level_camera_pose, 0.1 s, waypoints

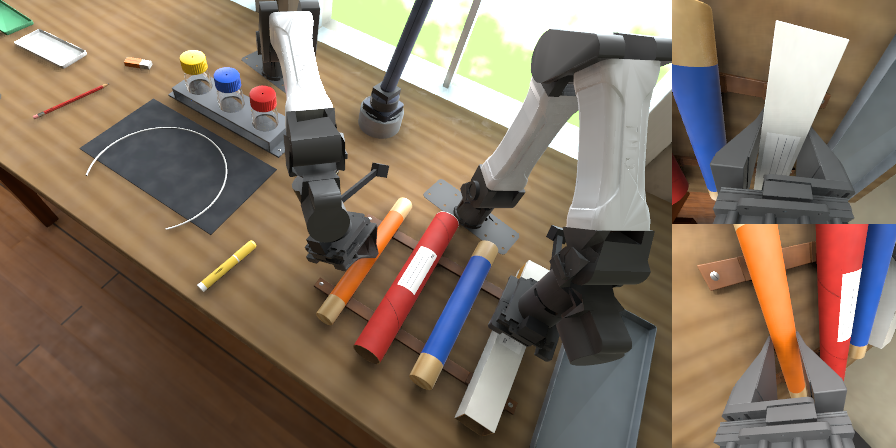R 104 612 352, 43 86 -29, 72 -52 -47, 31. L 364 621 251, 1 100 -1, 84 -1 -55, 44. Camera 646, 7 83 55, 100 -8 0
R526653338543586471572448453031 L591655313501600499584499445044

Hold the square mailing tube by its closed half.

R526653338543585471571448453027 L591655313501600499584499445040
